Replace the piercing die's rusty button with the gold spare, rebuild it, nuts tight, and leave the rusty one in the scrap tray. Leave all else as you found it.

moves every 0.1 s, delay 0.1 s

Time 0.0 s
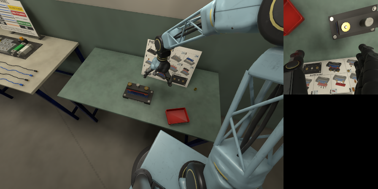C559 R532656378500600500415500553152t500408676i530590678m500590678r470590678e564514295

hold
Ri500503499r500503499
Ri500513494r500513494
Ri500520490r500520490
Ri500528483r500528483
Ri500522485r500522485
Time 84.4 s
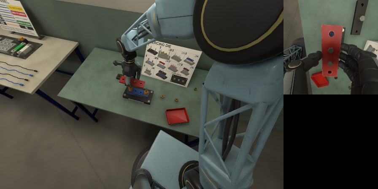C559 R484652368500600500530500595045t500464675i530533678m500533678r470534678e537515291

R454520486
R454523487
R457527487
R459531488
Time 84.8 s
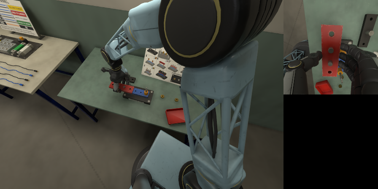C559 R463663362501600500530500596045t500464675i530533678m500533678r470533678e522523297

R460532488
R463533489
R467533490
R479532493
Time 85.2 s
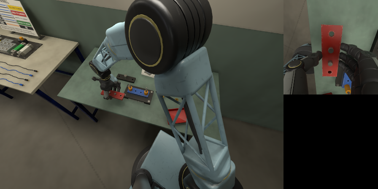C559 R448677358501600500530500596045t500464675i530533678m500533678r470533678e512530301

R490529497
R498524499
R501520500
R502517500e497511510
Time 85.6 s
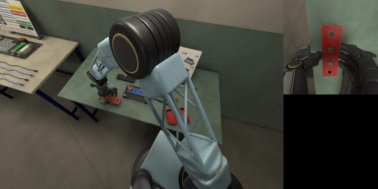C559 R441692356500600500530500596045t500464675i530533678m500533678r470533678e503540306

R501517500t500524493i500486497m500486497r500486497
R501511500t500508498i500495499m500495499r500495499
R501503499t500499500i500501500m500501500r500501500
hold
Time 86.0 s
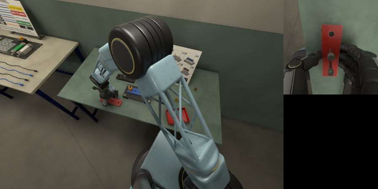C559 R442698357500600501530499595047t500463676i530533678m500534678r470534678e501543308

Ri500501500m500501500r500501500
Rt500500499i500501500m500501500r500501500
Rt500498500i500503500m500503500r500503500
Rt500493500i500509500m500508500r500508500
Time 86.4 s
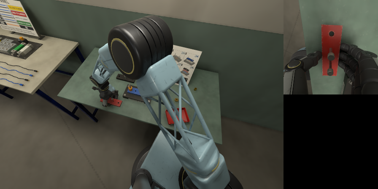C559 R441698356500600501530499596050t500462675i530535678m500535678r470535678e501543308

R501497500t500496500i500506500m500505500r500505500
R501487500t500496500i500508500m500507500r500507500
R504474501i500503500m500503500r500502500
R511461502i500501500m500501500
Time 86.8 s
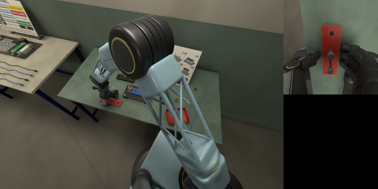C559 R442696356500600500530500596060t500457675i530542678m500541678r470541678e502541307

R520455505i500499500r500499500
R527454508m500499500
R532456509i500499500
R534458509
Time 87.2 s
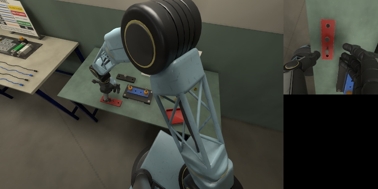C559 R451676359500600501530499596062t500456675i530543678m500542678r470542678e516528300

R536461510
R542469511
R547479513
R551490514
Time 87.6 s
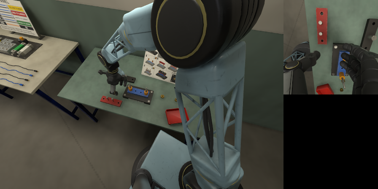C559 R467661363500600501530499596062t500456675i530542678m500542678r470542678e529519295

R551502514
R547513513
R539526511
R529539508
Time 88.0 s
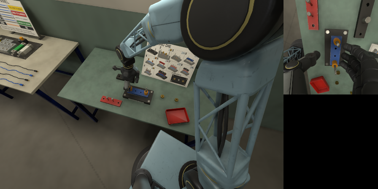C559 R486662368500600500530500596062t500456675i530542678m500542678r470542678e536518296

R520545505
R512545502
R506538501
R502527501
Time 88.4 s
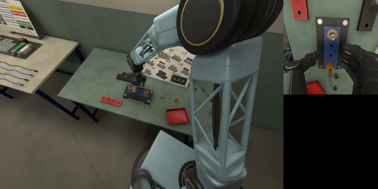C559 R496682371500600499529500596062t500456675i530542678m500542678r470542678e535526308

R500515500t500503500i500497500m500497500r500497500
R500507499t500504500i500495500m500495500r500495500
Ri500495500
Rt500504500i500495500m500495500r500495500
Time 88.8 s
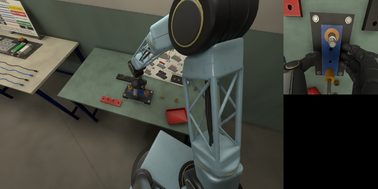C559 R496688371500600500530500596057t500459675i530539678m500539678r470539678e534529311

R500500500t500504500i500495500m500495500r500495500
Rt500504500i500495500m500495500r500495500
Rt500504500i500495500m500495500r500501500
Ri500498500m500498500r500498500
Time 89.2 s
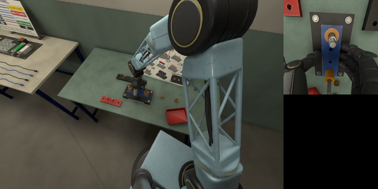C559 R496688371500600500530500596049t500462676i530534678m500534678r470535678e534529310

Rt500516496i500492498m500492498r500491498
Rt500527491i500486496m500486496r500484496
Rt500532488i500483495m500483495r500482495
R500498500t500532488i500482495m500482495r500482495
R500496500t500531489
R500491500
R500483500
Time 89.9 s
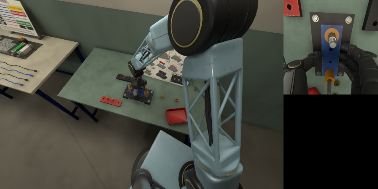C559 R496688371500600500530500596046t500464675i530533678m500533678r470534678e534528310

R500473500
R500461500
R500456500
R501456500
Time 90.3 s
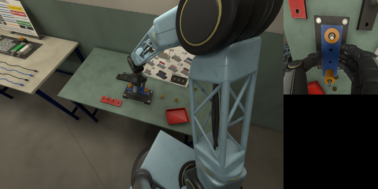C559 R496676371500600500530500596046t500464675i530533678m500533678r470534678e536524305

R500459500
R497461501
R490468502
R480480506
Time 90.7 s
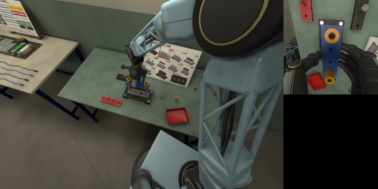C559 R495660371500600500530500595046t500464675i530533678m500533678r470534678e540517296

R468491510
R458498513
R452501514
R450502515
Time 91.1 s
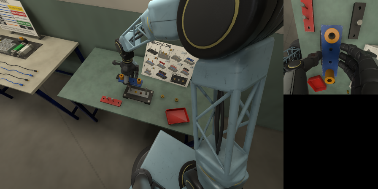C559 R477658377500600500530500596046t500464675i530533678m500533678r470534678e532522301

R450504515
R452507514
R453512513
R456518513
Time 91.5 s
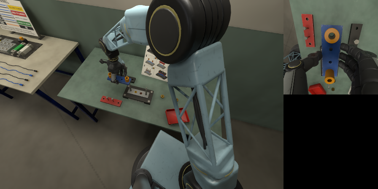C559 R456662383501600499530500596046t500464675i530533678m500533678r470534678e519532308

R458524513
R460527512
R461528511
R461528512
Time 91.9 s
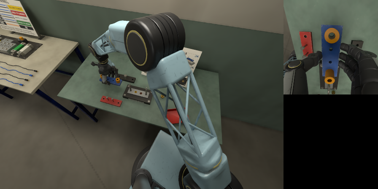C559 R441673388501600499530500596046t500464675i530533678m500533678r470534678e510544314

R462528512
R462529512
R468528510
R478528506
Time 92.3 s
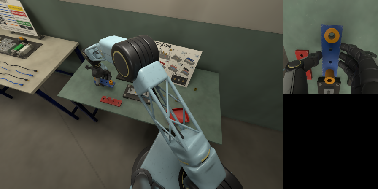C559 R422688393501600499530500596046t500464675i530533678m500533678r470534678e495566321

R490524503
R497517501
R500511500t500518495i500490498m500490498r500490498
R501505500t500502500i500499500m500499500r500499500
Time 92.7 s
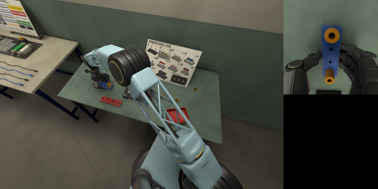C559 R419697394501600500529500596046t500464675i530533678m500533678r470534678e491573323

R501502499t500499500i500501500m500501500r500501500
Ri500501500m500501500
Ri500501500m500501500r500501500
Rt500500499i500502500m500502500r500502500
Rt500497499i500505500m500505500r500505500
R502501500t500492500i500511500m500511500r500510500
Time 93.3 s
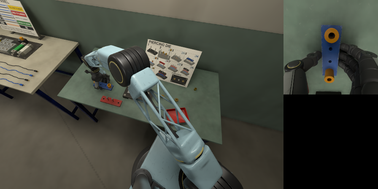C559 R419698395500600501529499596050t500461675i530535678m500535678r470535678e491573323

R502494500t500491500i500512500m500511500r500511500
R501485500t500495501i500510500m500510500r500509500
R500474500i500502500m500502500r500502500
R500469500i500498500m500498500r500498500e508486498
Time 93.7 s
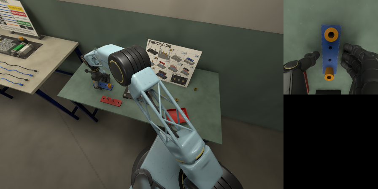C559 R419695395500600500530500596068t500454675i530546678m500546678r470545678e492571323

R501473499
R501481500
R500490499
hold
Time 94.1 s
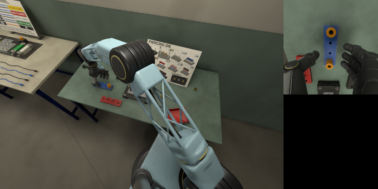C559 R419684395500600501529499596067t500454676i530544678m500544678r470544678e494565322

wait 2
Rr500500501
Rt500494502i500510502m500506502r500512502
Rt500478505i500532502m500521504r500535502
Rt500463503i500561491m500536502r500555494
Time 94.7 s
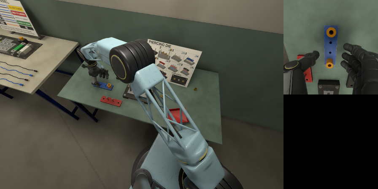C559 R419683394500600500530500596069t500453676i530546678m500545678r470546679e494565321

Rt500461498i500564480m500538498r500558484
Rt500474496i500546478m500526496r500544479
Rt500486496r500523486
Ri500510492r500513490
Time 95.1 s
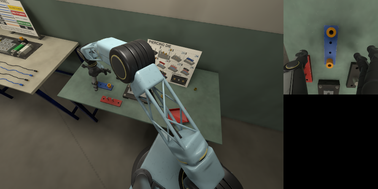C559 R419683394500600500530500596149t500414678i530614665m500586679r470611667e494565321

Ri500504497r500507494
R502499500t500499499i500503498m500498500
R509497497t500504499m500495500
R518495494t500508500m500492500
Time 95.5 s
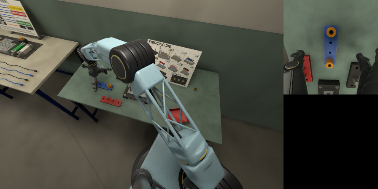C559 R420683394500600500529500596152t500409676i530625657m500588678r470624657e495564321

R525493493t500510500m500490500
R527494492t500510500m500490500
R528494491t500509500m500490500
R528494491t500507500m500490500
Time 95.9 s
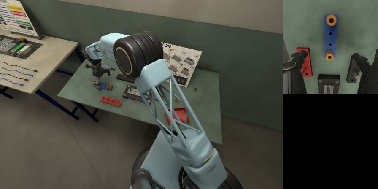C559 R430681391500600501530500596132t500420676i530625656m500576678r470624657e502554319

R529495492t500506500m500489500
R528497491t500506499m500489499
R528497491t500507499m500489500
R529497491t500508499m500489500
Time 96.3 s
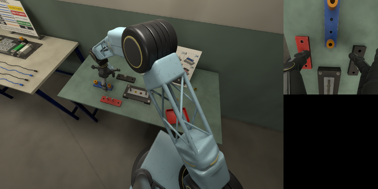C559 R441680388500600501530500596114t500427677i530625657m500564678r470624657e508548317

R529499491t500508499m500489500
R529500492t500509500m500488500
R529500491t500509500m500488494
R529500491t500509500m500488489
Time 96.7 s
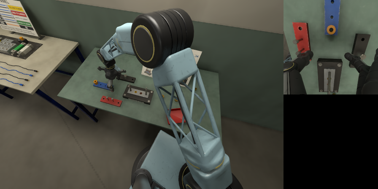C559 R453679384500600500530500596091t500436676i530625657m500551678r470624657e514541315

R529501491t500509500m500496495
R528501492t500509500m500497494
R529502492t500510498m500499497
R528502491t500511493
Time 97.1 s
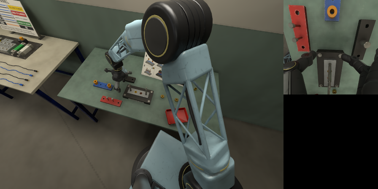C559 R467680380500600500530500596069t500447676i530625657m500540669r470624657e522534312

R529503491t500509492
R528502491t500505502i500497503m500492498r500498502
R529503491t500500499i500499500m500501500r500501500
R528503492t500502494m500502500
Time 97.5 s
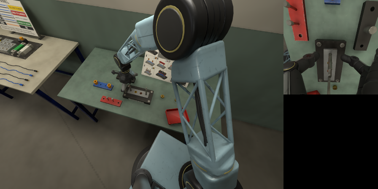C559 R479681376500600500529500596055t500457672i530624657m500535666r470624657e528530310

R528503492t500506496i500499501m500495499r500498502
R528504491t500500497i500503497m500502501r500499500
R526509491t500499498i500504497m500502501
R522514494i500504496
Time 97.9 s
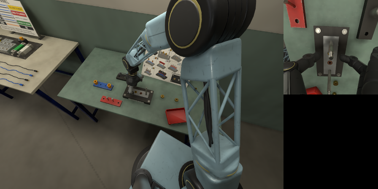C559 R491683373500600500530500596052t500460667i530621660m500536667r470623658e534527309

R513521496t500499498m500502500
R506525498i500502498r500501500
R501521499r500500501
R500515499t500502497m500499497r500500501
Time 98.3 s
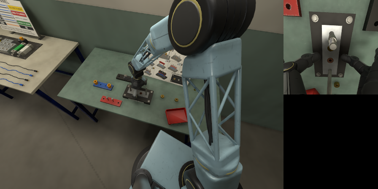C559 R496692371500600500529500596056t500459665i530625657m500539667r470625656e533531313

R500508500t500505493m500495493
R500508500
Rm500495496
Rt500503502i500499501m500495500
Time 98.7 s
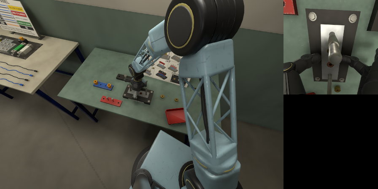C559 R496695371500600499530500596049t500463658i530625657m500535661r470624658e533532315

Rt500509502i500494505m500483495r500498502
R500501500t500518499i500493506m500472489r500494505
Rt500521496i500492506m500468485r500491507
Rt500521494i500492506m500467482r500491507
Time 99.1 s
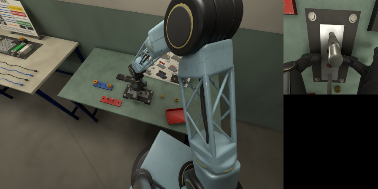C559 R496695371500600500529500596046t500464659i530620660m500533661r470621660e532533315

Rt500521489i500492506r500492506
R500500501i500492505r500492505
R500497501i500492505m500467483r500492505
R500491501i500492505r500493504
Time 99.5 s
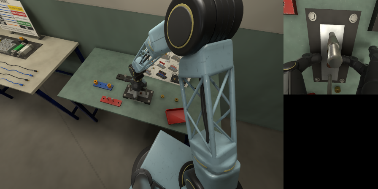C559 R496695371500600499530501596045t500465659i530611667m500533660r470610668e533533315

R500484500i500492505r500492504
R500474499i500492505
R500467500i500493504r500494503
R500459500r500494503
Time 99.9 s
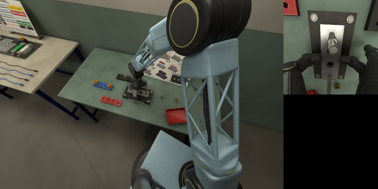C559 R496688371500600500530500596045t500465659i530600674m500533660r470600674e535528309

R500456500
R501456500
R502458500
R506463500
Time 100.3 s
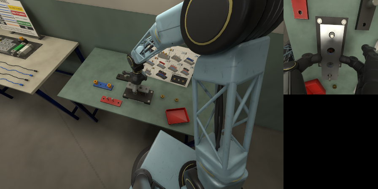C559 R496671371500600501530499596045t500465659i530597676m500533660r470595676e539519300

R513470498
R526483496
R539494494
R549500493
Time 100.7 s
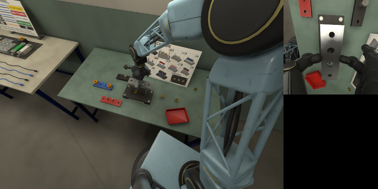C559 R502661370500600500530500596045t500465659i530597676m500533660r470595676e544515295

R553502493
R554503492
R553505492
R551512493
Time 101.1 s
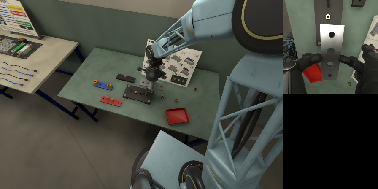C559 R526663367500600500530500596045t500465659i530597676m500533660r470595676e555512290

R548521494
R542531494
R537536494
R535539494
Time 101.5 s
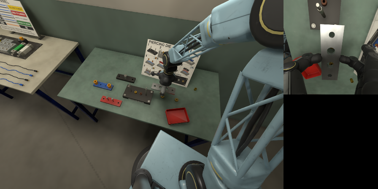C559 R544672365500600500530500596045t500465659i530597676m500533660r470595676e560514294

R533539495
R525537496t500521488i500499500m500468484r500499500
R514533497
R506524498
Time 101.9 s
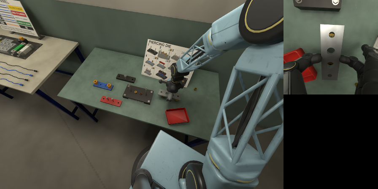C559 R558692363500600500530501596045t500465659i530596676m500533660r470594676e566523308

R502517499t500516493i500499500m500474489
R500508500t500505498i500499500m500490497
R500502500t500500501i500501500m500499500
Rt500500502i500501500m500500499
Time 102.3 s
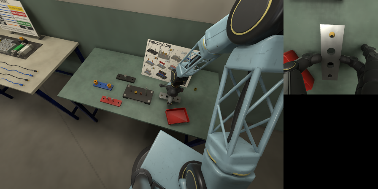C559 R559699363500600500530500596046t500464659i530595676m500533661r470594676e565526312

Rt500500503m500500499
R500501500t500500503m500500499
Rt500498506m500502502
Rt500493509i500509495m500508511r500510495
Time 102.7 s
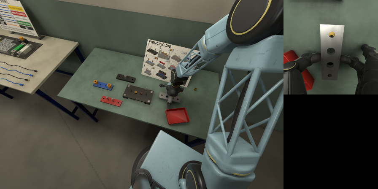C559 R559699363500600500530500596050t500462663i530596676m500535661r470594676e565526312

Rt500495507i500517490m500509513r500520489
Ri500519489m500504507r500520489
Rt500497502i500517488m500499501r500518488
R500497500t500499499i500512491r500512491
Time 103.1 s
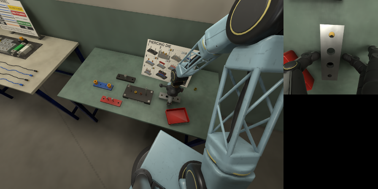C559 R559699363500600500530500596064t500456671i530614666m500543672r470614666e565526312

R500488500t500502497i500505496r500508493
R498478500t500505493i500507494m500498497r500505495e505487484
R493469500t500509488m500494492r500502498e502483478
R485466502t500511489m500492489
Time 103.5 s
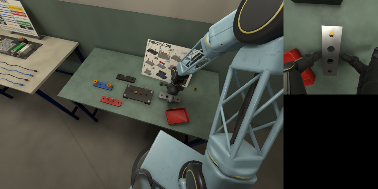C559 R557691363500600500530500595056t500460665i530624658m500539668r470621661e566521306

R471467504m500491492
R461470505t500505497m500490496
R456472505t500503499m500494499
R455473505t500502501m500495500
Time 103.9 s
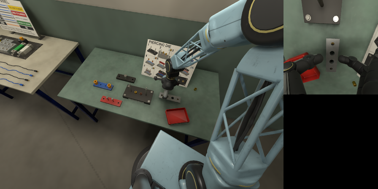C559 R542677364500600500530500595036t500469657i530624657m500528660r470622659e559516298

R455473506t500503501m500497500
R455473506t500504501
R454475506r500504497
R453480506m500499500
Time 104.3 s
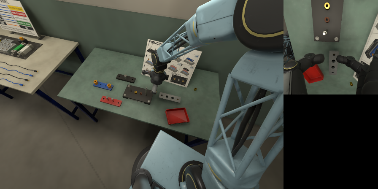C559 R525667367500600500530500595030t500472658i530625657m500525660r470622659e554514294

R454491506r500502498
R459503504
R470519503
R481532502
